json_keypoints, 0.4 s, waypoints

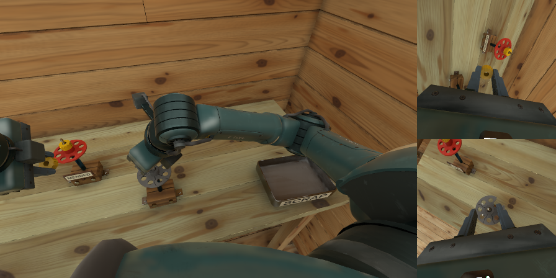R 417 -29 996, 47 26 -84, 48 -87 0, 44. L 462 166 1035, 53 -8 -85, 84 -12 53, 24. Base. Head -25 46. Camera 103 -34 1352, 64 -30 -71, -42 -91 0
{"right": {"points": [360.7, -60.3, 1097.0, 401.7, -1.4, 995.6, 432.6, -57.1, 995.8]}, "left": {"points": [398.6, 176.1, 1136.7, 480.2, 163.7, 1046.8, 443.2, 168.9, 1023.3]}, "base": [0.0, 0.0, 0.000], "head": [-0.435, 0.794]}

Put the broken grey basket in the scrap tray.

{"right": {"points": [367.9, -55.7, 1050.7, 409.1, 3.2, 949.4, 439.9, -52.6, 949.5]}, "left": {"points": [398.6, 176.0, 1136.7, 470.2, 165.0, 1040.5, 453.1, 167.4, 1029.7]}, "base": [-0.1, 0.2, 0.001]}
